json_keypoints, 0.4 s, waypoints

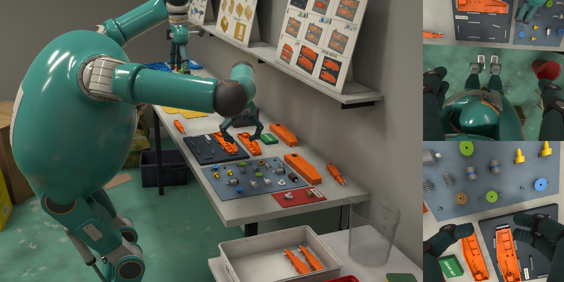R 471 -152 78, -1 0 -100, -98 19 1, 50, tips 0 -34 131, 12 33 132, -12 33 132. L 299 -60 311, 0 0 -100, 0 -100 0, 126, tips 0 75 145, 12 -74 147, -12 -74 147. Base. Camera -22 -1415 661, 27 88 -39, 95 -30 -2
{"right": {"points": [472.1, -151.4, 197.7, 505.3, -158.6, 77.4, 436.6, -145.1, 78.0], "thumb": [0.0, -34.1, 130.8], "index": [11.5, 33.0, 131.6], "middle": [-11.5, 33.1, 131.6]}, "left": {"points": [298.5, -59.8, 431.2, 298.6, -132.7, 311.1, 298.5, 13.4, 311.2], "thumb": [0.0, 75.1, 145.4], "index": [11.5, -74.1, 146.5], "middle": [-11.5, -74.1, 146.5]}, "base": [0.0, 0.0, 0.000]}

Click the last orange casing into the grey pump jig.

{"right": {"points": [543.0, -59.0, 167.7, 577.0, -62.6, 47.5, 507.5, -55.5, 47.9], "thumb": [0.0, -34.1, 130.9], "index": [11.5, 33.1, 131.7], "middle": [-11.5, 33.1, 131.7]}, "left": {"points": [298.4, -59.6, 431.2, 298.4, -132.7, 311.2, 298.3, 13.4, 311.2]}, "base": [0.0, -0.4, 0.000]}
